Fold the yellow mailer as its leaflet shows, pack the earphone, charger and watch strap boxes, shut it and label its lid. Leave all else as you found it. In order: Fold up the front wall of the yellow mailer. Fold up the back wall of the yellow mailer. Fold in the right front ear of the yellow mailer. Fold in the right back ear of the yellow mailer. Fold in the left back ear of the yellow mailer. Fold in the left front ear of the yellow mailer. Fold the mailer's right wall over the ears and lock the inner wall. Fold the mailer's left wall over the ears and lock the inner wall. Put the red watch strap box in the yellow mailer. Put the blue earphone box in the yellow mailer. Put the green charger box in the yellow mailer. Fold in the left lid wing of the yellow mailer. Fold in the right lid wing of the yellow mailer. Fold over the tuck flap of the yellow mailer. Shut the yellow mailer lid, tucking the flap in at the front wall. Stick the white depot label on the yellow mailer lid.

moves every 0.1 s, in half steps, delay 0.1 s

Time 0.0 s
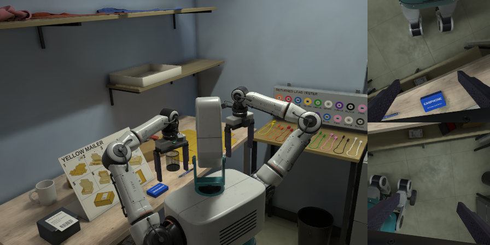C521 R553663578500600500579500561128e615618541 L478675552500600500421500439128e436620492

hold
R500496500 L500496500
R500488500e500488500 L500488500e500488500
R500476500e500474500 L500476500e500474500
R500466500e500464500 L500466500e500464500
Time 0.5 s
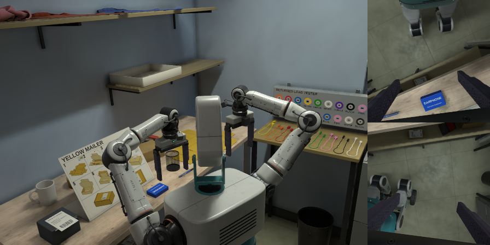C521 R553661578500600500579500561128e615617541 L478673553500600500421500439128e436619492

R500458500e500460500 L500458500e500460500
R500448500e498456500 L500448500e502456500
R500450500e498456500 L500448500e502456500
R500456500e498458500 L500456500e500458500
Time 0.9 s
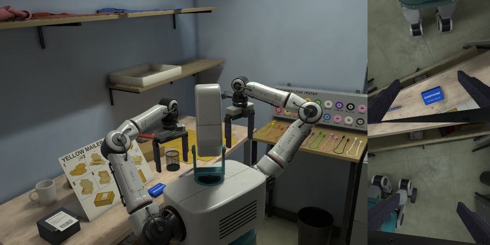C521 R553650578500600500579500561128e614608541 L478663552500600500421500439128e436610491

R500460500e500460500 L500462500e500460500
R500460500e500460500 L500462500e500460500
R500464500e500460500 L500462500e500460500
R500462500e500460500 L500460500e500460500
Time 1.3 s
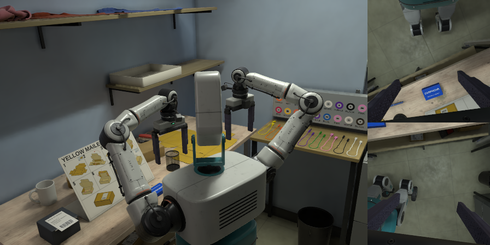C521 R553641578500600500579500561128e614599541 L478653552500600500421500439128e436601491

R500460500e500460500 L500460500e500460500
R500460500e500460500 L500460500e500460500
R500462500e500460500 L500462500e500460500
R500460500e500460500 L500460500e500460500
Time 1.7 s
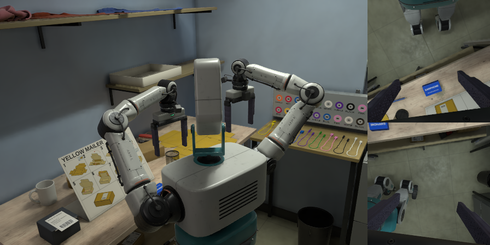C521 R553631578500600500579500561128e614588540 L478643552500600500421500439128e437590491

R500460500e500460500 L500460500e500460500
R500462500e502462500 L500462500e498462500
R500462500e500460500 L500462500e500462500
R500464500e502462500 L500464500e500462500
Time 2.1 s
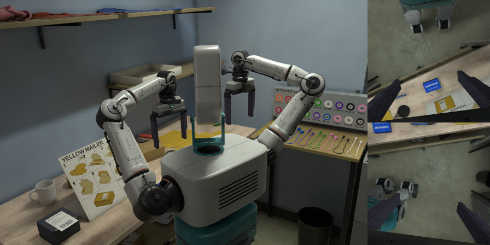C521 R553624577500600500579500561128e614581540 L478636552500600500421500439128e436583491

R500472500e504464502 L500472500e498464500
R500484500e504476502 L500484500e496476500
hold
hold
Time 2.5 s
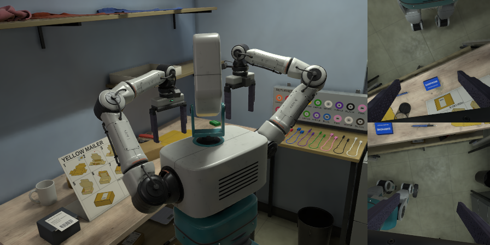C521 R553619577500600500579500561128e615574541 L478631552500600500421500439128e436576491

hold
hold
hold
B500500499
B501500494
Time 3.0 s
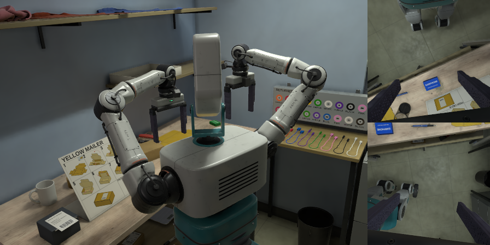C521 R553619577500600500579500561128e615574541 L478631552500600500421500439128e436576492

B502500486
B503500478
R502500500 L502500502 B505500471
B506500463
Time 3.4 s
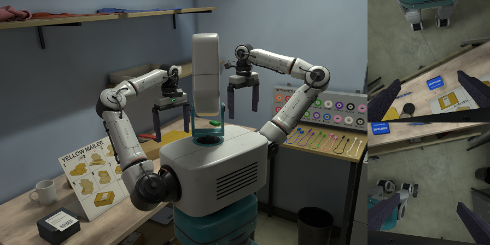C521 R559619576500600500583500556128e618574536 L483631556500600500417500444128e437576498

B507500456
B508499449
B508499443
R502500500 B509500438
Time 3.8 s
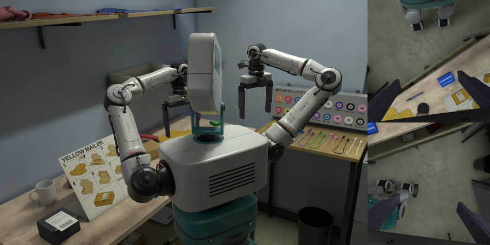C521 R571619573500600500590500545128e623574527 L493631564500600500410500455128e439576510

B510500434
B511499429
B512499425
B512499423
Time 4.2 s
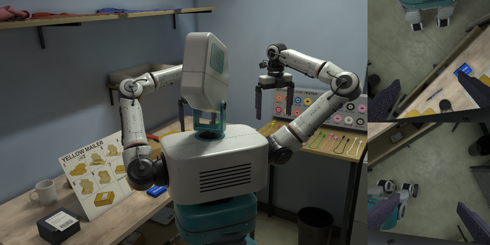C521 R589619565500600500597500525128e631574509 L510631572500600500403500475128e446576530

L502500500 B512499421
B512499419
B512499419
B512499420
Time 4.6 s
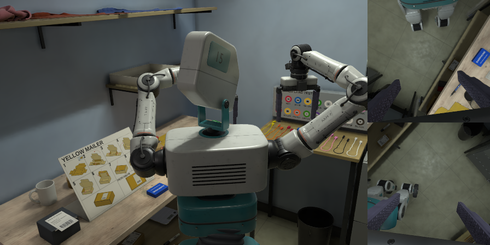C521 R608619550500600500600500500128e634574487 L533631577500600500400500500128e460576552

B512499421
B512499423
B511499426
B511500429
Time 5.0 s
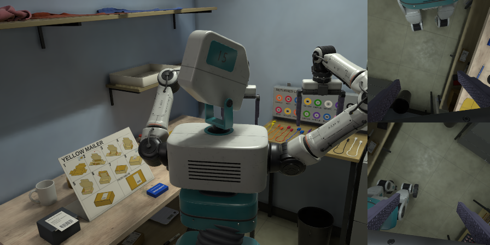C521 R622619532500600500597500476128e632574464 L556631576500600500403500524128e479576570

B510500433
B509499438
B508499444
L500500500 B508500450
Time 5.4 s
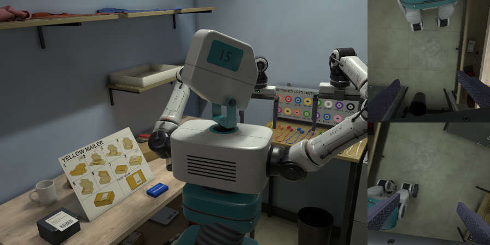C521 R630619513500600500589500455128e623574442 L576631571500600500411500545128e503576582

B507500457
B506500464
R500500502 L498500500 B504500471
B503500479
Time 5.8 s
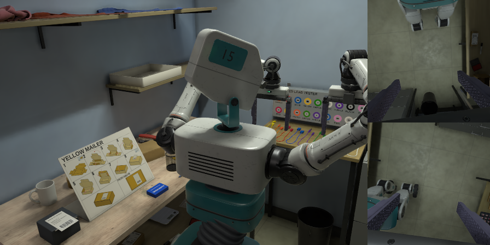C521 R633619504500600500584500446128e619574434 L585631567500600500416500555128e512576586

B502500487
B501500494
L500500502 B504500499
B510500501
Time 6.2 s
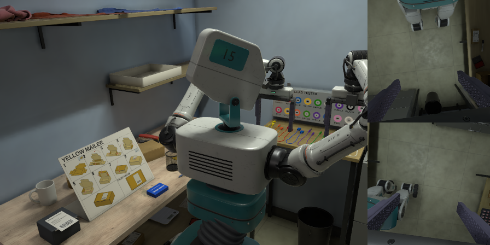C521 R633618501500600500582500443128e617574432 L587631565500600500418500557128e517576588

B518500500
B526500500
B534500500
B540500500
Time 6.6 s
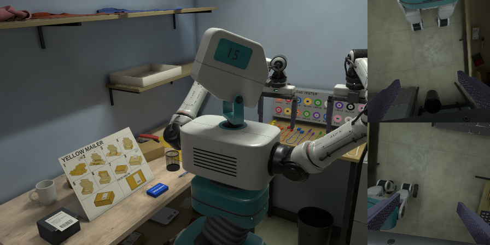C521 R639618508500600500582500443128e621574437 L592631573500600500418500557128e521576593

B546500500
B552500500
B557500500
B561500500
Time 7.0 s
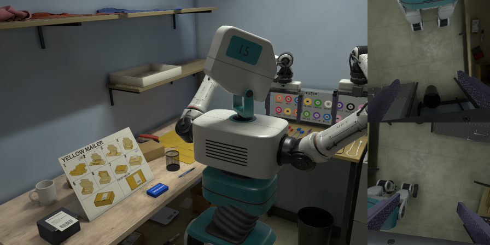C521 R653618529500600500582500443128e636574459 L607631593500600500418500557128e536576615

B564500500
L500500500 B567500499
B568500499
B569500500
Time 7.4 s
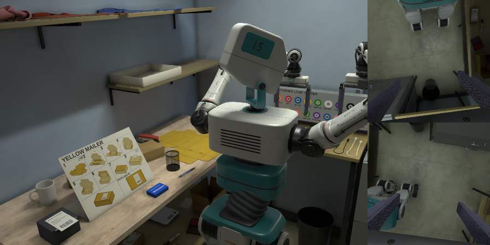C521 R670619553500600500582500443128e653574483 L624631618500600500418500557128e553576640

B569500501
B568500500
B566500500
R500500500 B563500500
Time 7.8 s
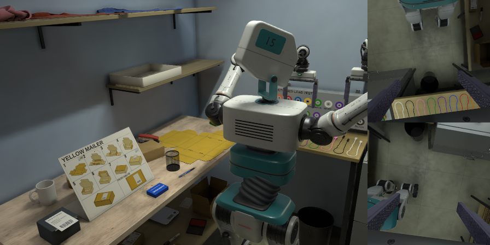C521 R685619575500600500582500443128e666574502 L639631640500600500418500557128e566576659

B560500500
B555500500
B550500500
B544500500
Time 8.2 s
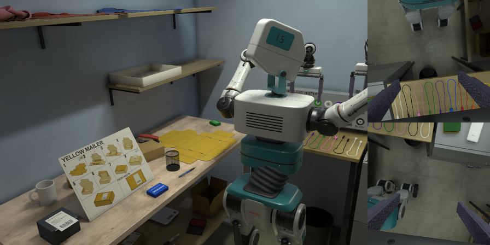C521 R702619599500600500582500443128e685574529 L656631663500600500418500557128e585576685

B538500500
B531500500
B524500500
B516500500
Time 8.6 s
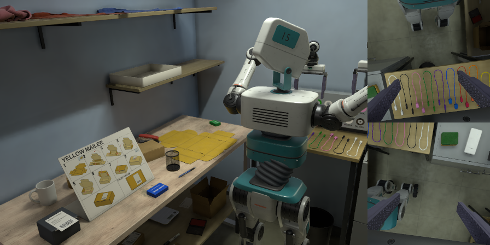C521 R710619610500600500582500443128e692574539 L664631674500600500418500557128e592576695

B508500500
B502500501
B500500507
B501500514
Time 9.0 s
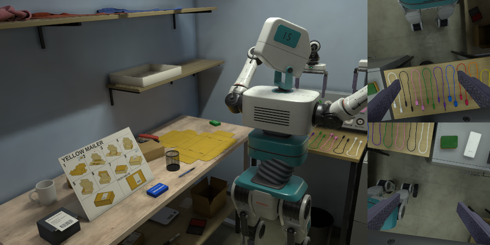C521 R711619613500600500582500443128e695574543 L665631677500600500418500557128e594576699

B503500522
B504500530
R500500502 L498500502 B505500537
B506500543
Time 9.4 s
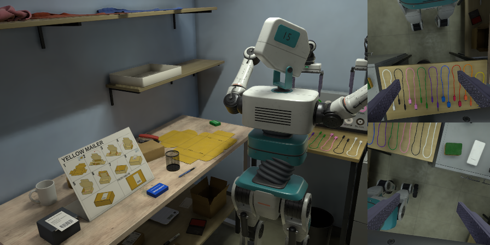C521 R712619622500600500586500449128e699574550 L660631683500600500414500551128e589576699

B506500550
R500500502 B506500556
B507500561
B508501565
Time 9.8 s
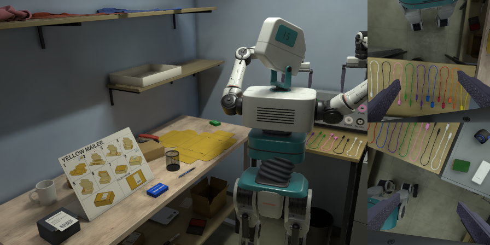C521 R709619642500600500593500464128e708574568 L649631693500600500407500536128e577576698

B508501569
R498500502 B508500573
B509500577
L500500500 B509501579
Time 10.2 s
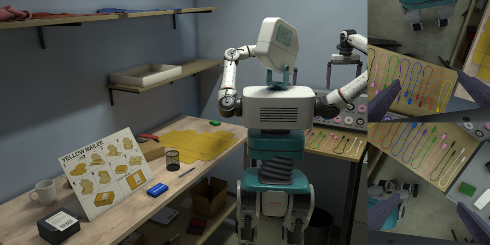C521 R699619672500600500599500488128e718573603 L628631706500600500401500512128e555576692

B510501580
B510501581
B509501581
B509501580
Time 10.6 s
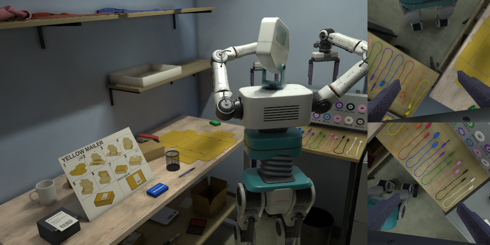C521 R685619695500600500599500511128e718573628 L608631713500600500401500490128e542576685

B509500579
B509500577
B509501575
B508501571
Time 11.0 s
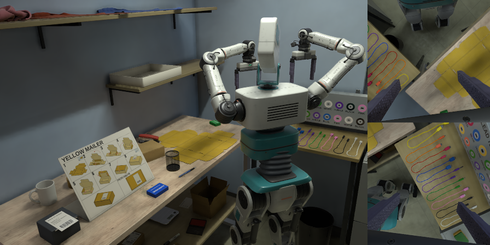C521 R663619716500600500594500534128e712573659 L584631715500600500406500466128e527576672

B508500567
B507500562
B507501557
B506501551
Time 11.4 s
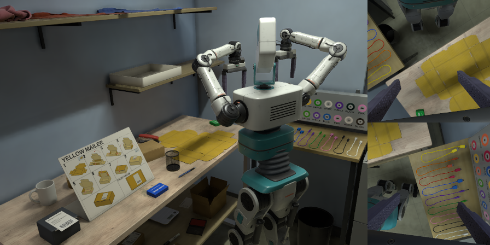C521 R642619730500600500585500553128e701573684 L564631712500600500415500447128e517576658

B505500545
R502500500 B504500539
R504500500 B504500532
B503500525
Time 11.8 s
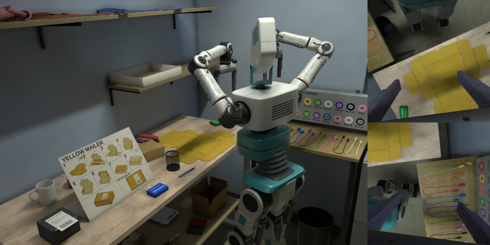C521 R625618736500600500576500564128e688573702 L551631708500600500423500436128e511576645

B502500517
R502500500 L504500500 B501500510
hold
R502500500
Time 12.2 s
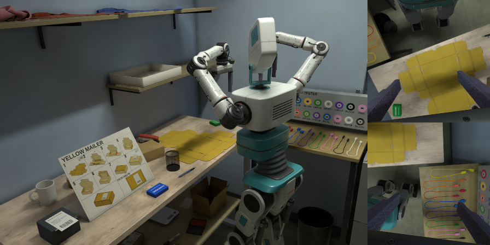C521 R621618737500600500574500567128e685574706 L548631706500600500426500433128e511576643

hold
hold
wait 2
R502502504500502502500
R504504510500508504500
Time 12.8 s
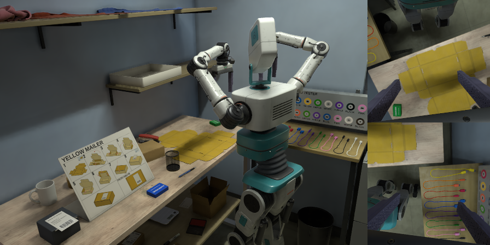C521 R621618737500600500574500567128e685574705 L548631707500600500426500433128e511576643

R506506518498514508500
R508510528496520512500
R511516536496526516500
R513522544494530518500e532548519
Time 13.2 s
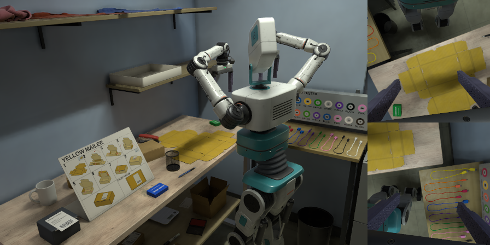C521 R623620741494600499580506559128e688577707 L548631707500600500426500433128e511576643

R513528548492534520500e532556525
R511538554488538522500e530562528
R505548558484542522500e528570530
R499560560482544520500e523576536
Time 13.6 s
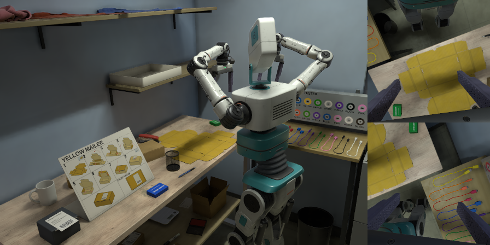C521 R625628754475597495592525531128e697593714 L548631707500600500426500433128e511576643

R489570560480544520500e515582540
R477578556476542518500e505586546
R463586553472540514500e493584550
R447594547472536510500e479586556
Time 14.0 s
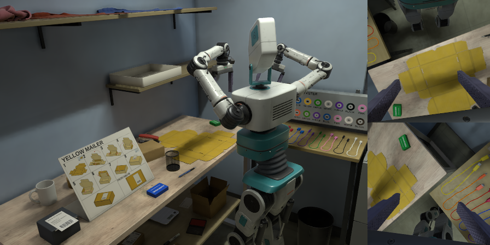C521 R622644766458590490591542494128e698612724 L548631707500600500426500433128e511576643

R429598539472534506500e469584559
R412598529472530502500
R398598518474526498500e439570563
R386594508476524492500e427558561
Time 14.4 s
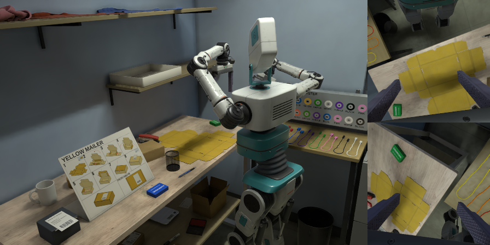C521 R605666774451585481584540463128e687631738 L548631707500600500426500433128e511575643

R378584498482520488500e417542557
R376574490488516486500e411530551
R380568482494514484500e407518545
R384560478500512482500e403504540
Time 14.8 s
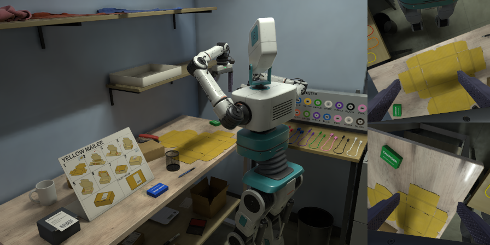C521 R581683774455586476581528448128e672637748 L548631707500600500426500433128e511576643

R390550478506510482500e402498532
R400540480510510484500e402486526
R410534483514510484500e408478517
R422524489520508486500e412472511
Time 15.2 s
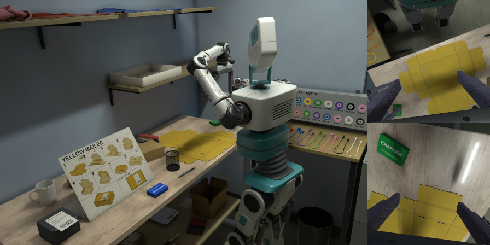C521 R556694769466592481579517442128e649637755 L548631707500600500426500433128e511576643

R432518493522506488500e420466505
R440512497522506490500e432468499
R448506503522506494500e440470497
R456502505522506496500e448468495 Le498502500
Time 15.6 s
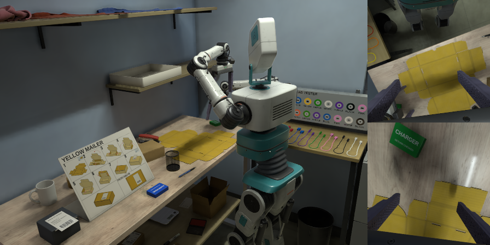C521 R539699767476597499578519440128e628628756 L548630707500600500426500433128e511575643

R466500507520504496500e456472493
R472496508516502496500e462478493
R478494506512502498500e474480492
R486498504508502500500
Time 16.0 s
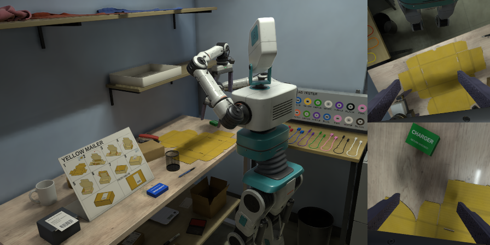C521 R532699768479597512577524441128e620624755 L548631707500600500426500433128e510575643

hold
hold
R500498500
hold
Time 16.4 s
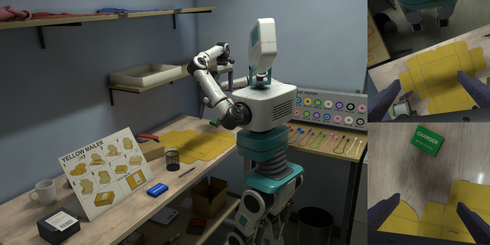C521 R530698769479597515576526441128e618622754 L548631707500600500426500433128e511576643

R500500500
R500502500502500500460 L490508498502494500472
R500506500502500500460 L458534493504474500500
R500508500500500500460 L428556489506458500500e445506459
R500512500 L416564487508452500500e441508451
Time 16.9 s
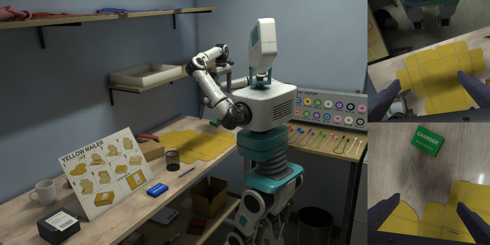C521 R530699769479596516576526441128e618622754 L544634706500600502432501427128e507577640

R500512500500500500460 L416564487508452500500e447512453
R500512500500500500460 L418564487508452500500
R500510500500500500464 L416564487508452502500
R500510500 L416564487508452502500
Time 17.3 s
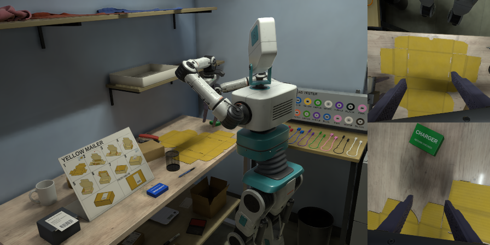C521 R530701769479597516576526441060e618623754 L526648703499600508464507407100e495580630

R500510500 L418562487508450502500
R500510500 L418564487508450502500e473516464
R500510500 L416564487508452500500e475516468
R500510500 L416562487508452500500
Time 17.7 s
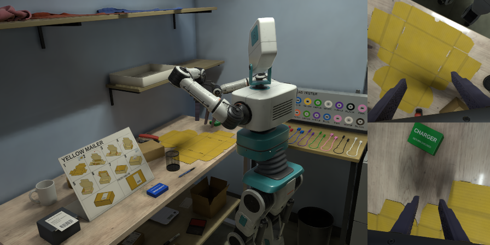C521 R530704769479597516576526441044e618625754 L505665700493599513506513401100e486585620

R500510500 L416564487508452502500
R500512500 L416566487508452502500
R500510500 L416564487510450502500e470542480
R500510500 L416562487510450502500e464558479
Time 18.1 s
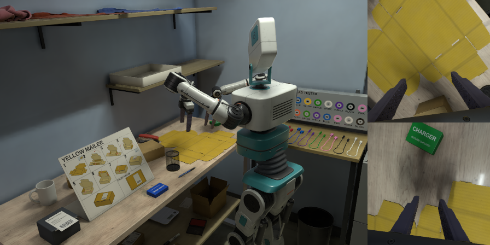C521 R530706769479597516576526441044e617626754 L486679697488598516542519411100e480592616

R500510500 L414562485508450502500e470558482
R500510500 L412564485508448502500e474558486
R500510500 L424572489508454502500e478558492
R500510500 L456588495506474500500e486552508
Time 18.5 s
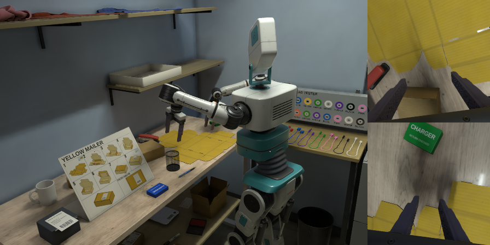C521 R530708769479597516576526441044e617626754 L469692694482597516569524432100e475602613

R500510500 L488588498e490548514
L500550500500500502500e494530508
R502502500 L502514500
hold
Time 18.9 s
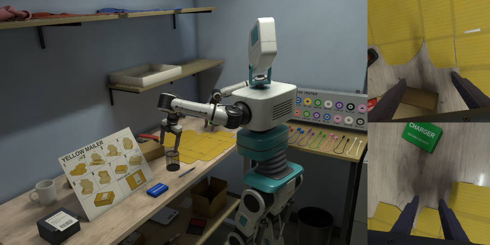C521 R530710769479597516576526441044e617627754 L463708693480597515577525441100e473612615

R500500500
R498504498 L500504500
R498520492 L500520494
R504530492 L506530494
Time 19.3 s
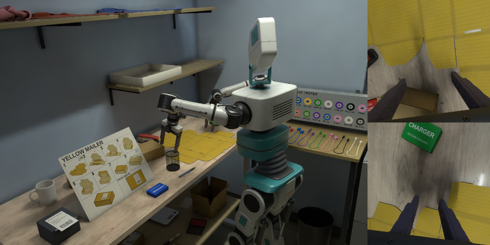C521 R530711769479597516576526441044e617628754 L463709693479597516576526441100e473613615

R518516510500496500500 L528516504500496500500
R532508525500494500500 L550508513500494500500
R543508535500494498500 L564508519500494498500
R541508535500494498500 L564508519502492498500
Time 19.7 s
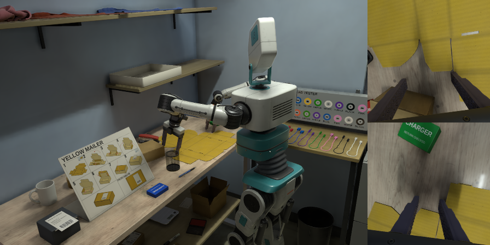C521 R532713769478596516578527443044e620629755 L467711693478596515577526442098e473613617

R539508535502494498500 L560508519502492498500
R539508533502494498500 L558508519502492498500
R537508533502494498500 L558508519502492500500
R539508535502492498500 L562508519502492500500e515494536
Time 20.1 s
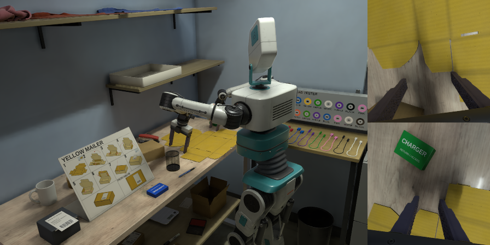C521 R541713776478596514580526447044e628629756 L480711697478597513580526446099e476612624

R545512535500492498500 L566512519502490498500e517496540
R539508537500494498500 L558508517502492498500
R513488538504498496500 L524486514502494500500
R494470518504500498500 L500468512502498500500
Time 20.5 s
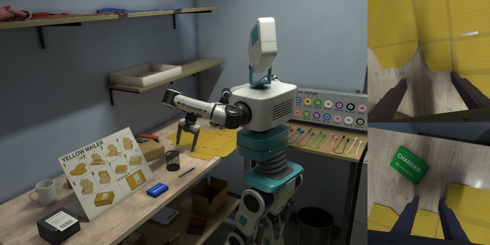C521 R547713781478597513583526450044e633629757 L489711699477597512582526449099e478611630

R511466454492494514500 L522474518508500490500
R542476405482488526500 L562494525512502482500
R554484399480486530500 L576498529512502482500
R548484405480486528500 L570498529510502482500
